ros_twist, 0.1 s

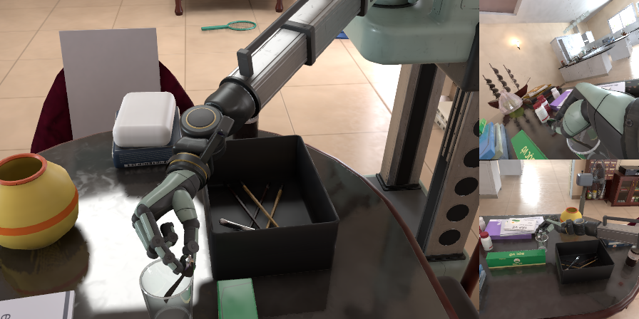R 563 783 147, -28 86 -43, 90 39 18, 0, tips 16 37 124, 17 53 125, 6 45 64, -10 43 57. Camera 525 1231 613, -7 -82 -57, -100 9 0

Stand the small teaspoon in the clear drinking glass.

twist: {linear: {x: 0.008, y: -0.012, z: -0.046}, angular: {x: 0.02, y: 0.06, z: 0.00}}
gripper: {position: 0.000}
thumb: {thumb_x: 0.000, thumb_y: 0.000, thumb_z: 0.000}
index: {index_x: 0.000, index_y: 0.000, index_z: 0.000}
middle: {middle_x: 0.000, middle_y: 0.000, middle_z: 0.000}
ring: {ring_x: 0.000, ring_y: 0.000, ring_z: 0.000}
